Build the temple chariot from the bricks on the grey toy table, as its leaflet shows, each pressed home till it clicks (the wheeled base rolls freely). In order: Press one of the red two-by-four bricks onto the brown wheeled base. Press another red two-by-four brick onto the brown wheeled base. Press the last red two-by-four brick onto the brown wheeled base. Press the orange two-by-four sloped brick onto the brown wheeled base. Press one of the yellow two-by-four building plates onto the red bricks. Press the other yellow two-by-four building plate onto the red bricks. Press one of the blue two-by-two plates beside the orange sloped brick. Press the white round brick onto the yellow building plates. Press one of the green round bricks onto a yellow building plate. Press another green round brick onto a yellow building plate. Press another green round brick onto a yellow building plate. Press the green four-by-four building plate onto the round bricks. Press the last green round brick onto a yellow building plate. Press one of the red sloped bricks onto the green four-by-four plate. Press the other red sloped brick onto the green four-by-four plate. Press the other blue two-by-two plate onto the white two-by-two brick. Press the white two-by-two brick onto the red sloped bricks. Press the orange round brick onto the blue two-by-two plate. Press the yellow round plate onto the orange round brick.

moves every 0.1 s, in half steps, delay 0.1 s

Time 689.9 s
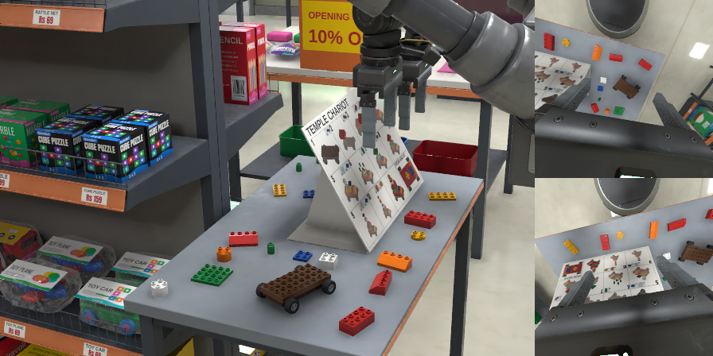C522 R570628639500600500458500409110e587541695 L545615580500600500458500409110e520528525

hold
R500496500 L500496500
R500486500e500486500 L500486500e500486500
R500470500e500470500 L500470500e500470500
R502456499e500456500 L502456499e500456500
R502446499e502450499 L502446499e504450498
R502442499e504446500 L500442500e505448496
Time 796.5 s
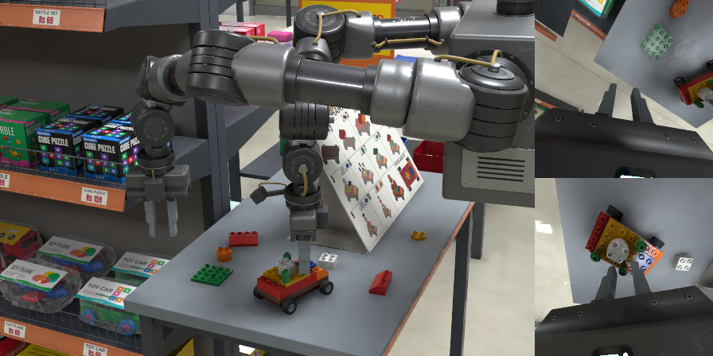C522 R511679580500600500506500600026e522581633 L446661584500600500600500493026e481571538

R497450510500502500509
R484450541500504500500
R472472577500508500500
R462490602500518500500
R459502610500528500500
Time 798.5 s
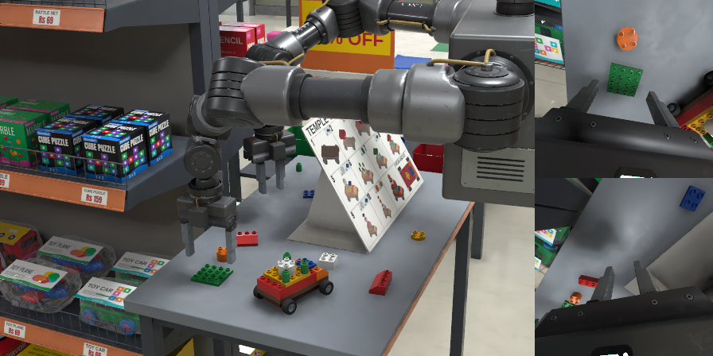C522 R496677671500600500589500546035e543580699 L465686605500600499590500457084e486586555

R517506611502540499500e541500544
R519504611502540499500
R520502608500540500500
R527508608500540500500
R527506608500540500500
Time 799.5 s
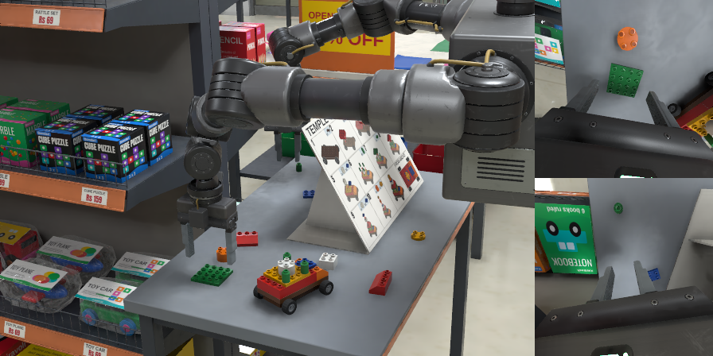C522 R508680726500600499598500478035e563585717 L465686605500600500591500458084e486586555

R525518582501528502500
R519524559500518500500
R511524539502510499500
R505516518
hold
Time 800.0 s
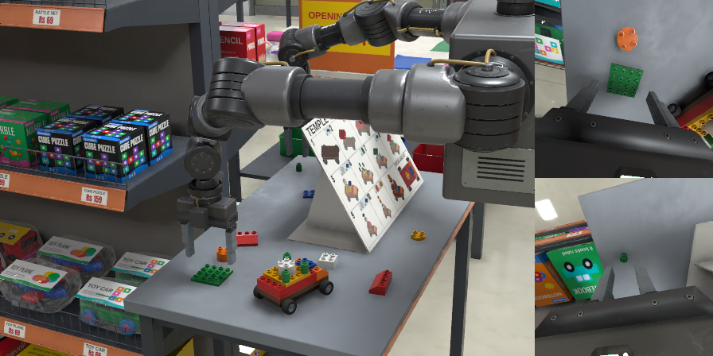C522 R514685744500600499591500458035e563591717 L465686605500600500591500458084e486586555

R500500500
hold
hold
hold
R501520497 L502524499502502499500
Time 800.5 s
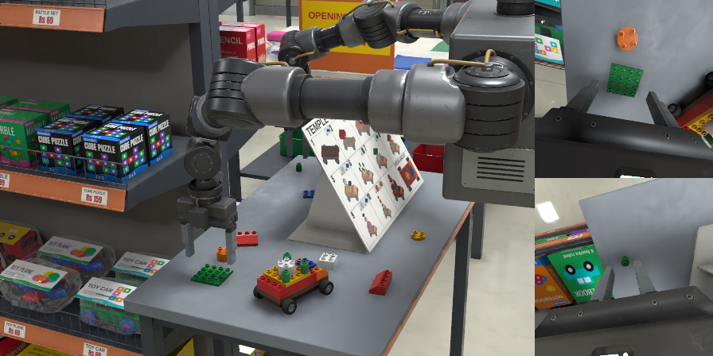C522 R514686745500600500591500458035e563592717 L465686605500600500591500458084e486586555

R502538495 L502546499
R502544495 L501552497
R500532500500500500465 L498538501500500500460
R502522499 L500524500500500500460
R500510500 L502510499501500502460
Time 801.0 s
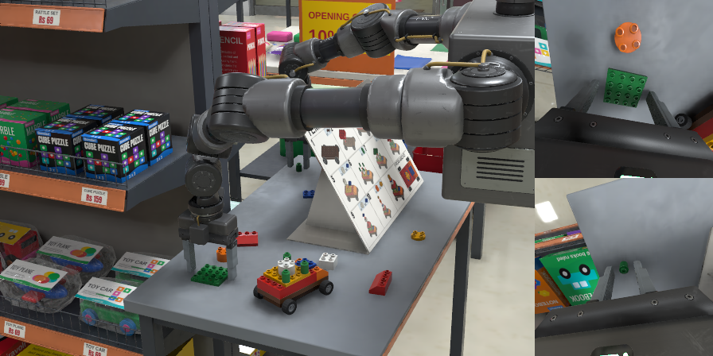C522 R514693745500600500591500458035e562596715 L465695605501600500590499457084e487593557

L502502499501500502460
R500500500 L500500500500500500460
L500500500500500500490
L500500500500500500490
L500500500500500500490
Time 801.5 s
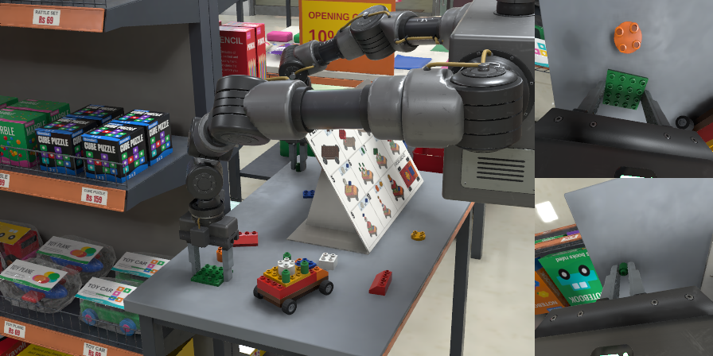C522 R514694745500600500591500458015e562598715 L465696605500600500590500457063e487594557

hold
hold
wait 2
R500472500e507472508 L502474499
R499446492500498500500 L499448496
R491434461500490500500 L488424479500506500500
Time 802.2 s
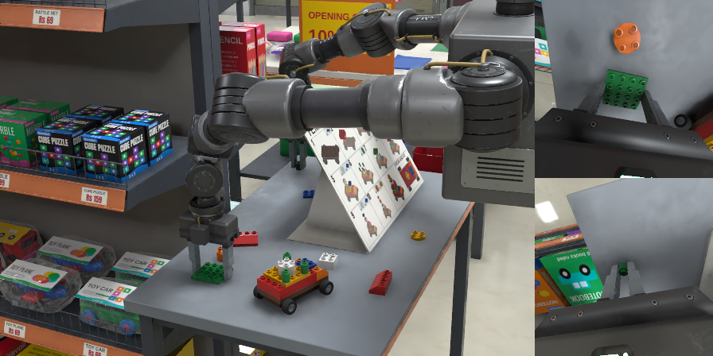C522 R514691745500600500591500458014e562596715 L465693605500600500590500457063e487593556

R482444426500480500500 L476422460500514500500
R471456398498468501500 L459426439500520500500
R467470388497464499500 L448440421499520498500
R469480386499460498500 L443450415499520498500
R466484384500460500500e470480477 L443452415500522500500
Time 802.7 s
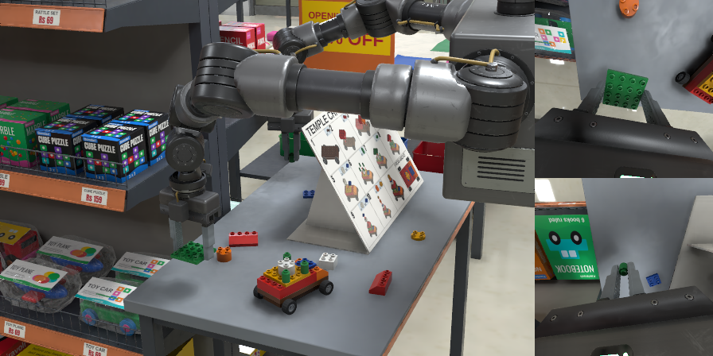C522 R508680724500600500598500479014e564585718 L456675592500600500584500445063e482578545

R468486384500460500500e462482474 L445454414500522500500
R470488383498460501500e459484466 L445452414500522500500
R470488383498458501500 L451460424500520500500
R472490382499458498500 L458466437498520501500
R473490382499460498500 L469474452498516501500
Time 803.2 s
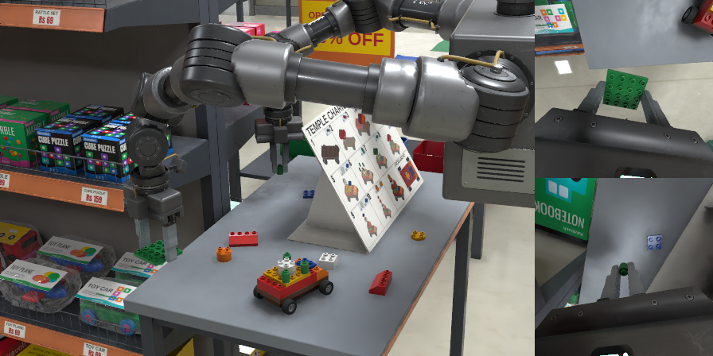C522 R501677695500600500599500515014e555581711 L443664571500600501572501431063e480568529

R477490385500460500500 L476480466500512500500
R480488383500460500500 L486488480500506500500
R482488381500460500500e448484439
R484488382498460501500
R485490379498458501500
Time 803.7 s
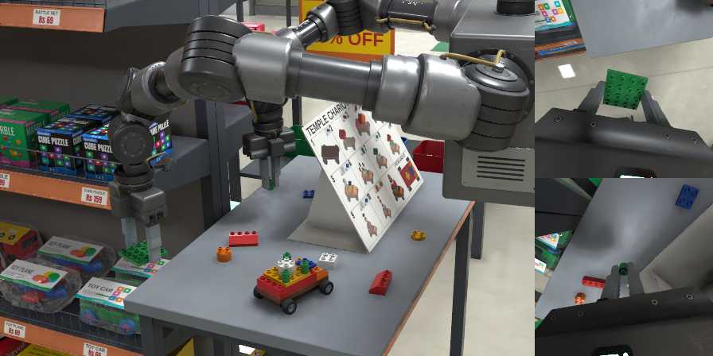C522 R495674665500600500588500548014e542579697 L439661565500600500567500426063e480565525

R490490380500458500500
R491488383500460500500
R495488382500460500500
R498488379498460501500
R500488378498460501500e467488410
